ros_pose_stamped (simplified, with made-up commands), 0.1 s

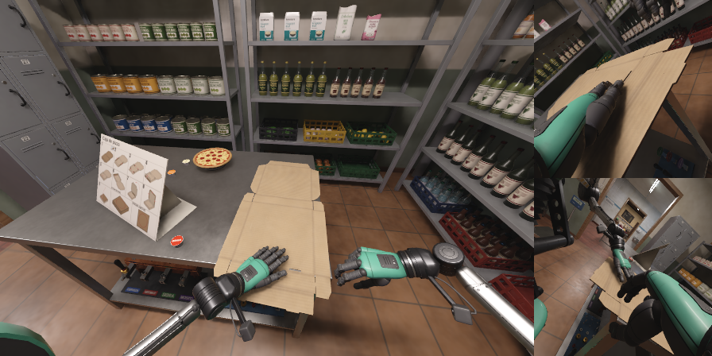R 338 -183 900, -1 44 -90, 0 90 44, 42, tips 15 18 124, 24 75 125, 6 75 126, -10 40 66, -21 39 60. L 350 50 809, 22 -18 -96, -75 60 -28, 31, tips 55 -104 75, 28 -144 95, 4 -155 99, -17 -145 96, -40 -123 85. Base. Head 7 35. Camera 103 11 1418, 79 10 -61, 12 -99 0
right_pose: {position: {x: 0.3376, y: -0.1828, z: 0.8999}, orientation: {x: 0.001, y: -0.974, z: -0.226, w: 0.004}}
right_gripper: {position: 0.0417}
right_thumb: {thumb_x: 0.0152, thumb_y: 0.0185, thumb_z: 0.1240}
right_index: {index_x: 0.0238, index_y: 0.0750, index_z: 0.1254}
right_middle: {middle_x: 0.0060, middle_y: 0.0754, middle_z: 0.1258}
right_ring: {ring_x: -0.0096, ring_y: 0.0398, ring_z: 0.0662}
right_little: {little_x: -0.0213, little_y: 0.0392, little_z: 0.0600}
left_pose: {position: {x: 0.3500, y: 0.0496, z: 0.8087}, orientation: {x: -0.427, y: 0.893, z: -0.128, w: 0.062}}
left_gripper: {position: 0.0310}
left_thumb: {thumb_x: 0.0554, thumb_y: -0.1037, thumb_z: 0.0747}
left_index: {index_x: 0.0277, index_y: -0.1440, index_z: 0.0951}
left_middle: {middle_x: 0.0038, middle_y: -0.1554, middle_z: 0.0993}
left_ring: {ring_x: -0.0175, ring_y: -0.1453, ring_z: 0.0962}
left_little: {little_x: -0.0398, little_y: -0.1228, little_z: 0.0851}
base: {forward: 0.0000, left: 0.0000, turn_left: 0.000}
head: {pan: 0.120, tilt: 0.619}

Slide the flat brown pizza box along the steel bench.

right_pose: {position: {x: 0.3378, y: -0.1830, z: 0.8998}, orientation: {x: 0.001, y: -0.974, z: -0.226, w: 0.004}}
right_gripper: {position: 0.0416}
right_thumb: {thumb_x: 0.0152, thumb_y: 0.0184, thumb_z: 0.1239}
right_index: {index_x: 0.0238, index_y: 0.0745, index_z: 0.1252}
right_middle: {middle_x: 0.0060, middle_y: 0.0753, middle_z: 0.1259}
right_ring: {ring_x: -0.0097, ring_y: 0.0399, ring_z: 0.0655}
right_little: {little_x: -0.0210, little_y: 0.0388, little_z: 0.0598}
left_pose: {position: {x: 0.3262, y: 0.0362, z: 0.8238}, orientation: {x: -0.436, y: 0.892, z: -0.111, w: 0.054}}
left_gripper: {position: 0.0250}
left_thumb: {thumb_x: 0.0555, thumb_y: -0.1037, thumb_z: 0.0747}
left_index: {index_x: 0.0271, index_y: -0.1419, index_z: 0.0979}
left_middle: {middle_x: 0.0077, middle_y: -0.1453, middle_z: 0.1103}
left_ring: {ring_x: -0.0158, ring_y: -0.1404, ring_z: 0.1021}
left_little: {little_x: -0.0397, little_y: -0.1223, little_z: 0.0855}
base: {forward: 0.0001, left: 0.0000, turn_left: 0.000}
